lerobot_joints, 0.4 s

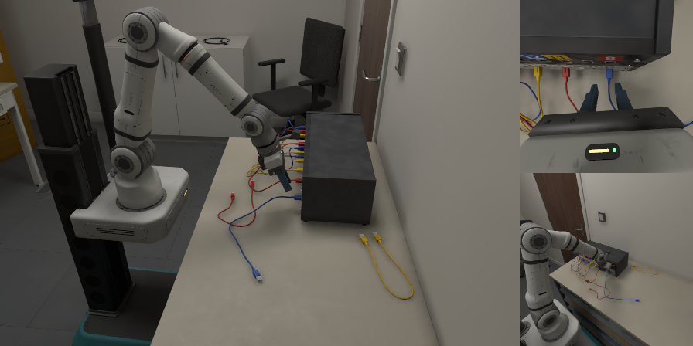R joints 5 10 124 13 23 -24, 547 -26 91, 39 5 -92, 14 -99 1, 30. Torso joints 370. Base. Camera 629 -1067 745, -13 85 -51, 99 15 -1
{"j1.pos": 5.4, "j2.pos": 10.3, "j3.pos": 123.9, "j4.pos": 12.7, "j5.pos": 23.3, "j6.pos": -24.2, "grip.pos": 28, "t1.pos": 370.1, "forward.pos": 0.0, "left.pos": 0.0, "turn_left.pos": 0.0}

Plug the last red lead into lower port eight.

{"j1.pos": 9.6, "j2.pos": 5.1, "j3.pos": 126.9, "j4.pos": 25.4, "j5.pos": 36.9, "j6.pos": -67.1, "grip.pos": 28, "t1.pos": 370.1, "forward.pos": 0.0, "left.pos": 0.0, "turn_left.pos": 0.0}
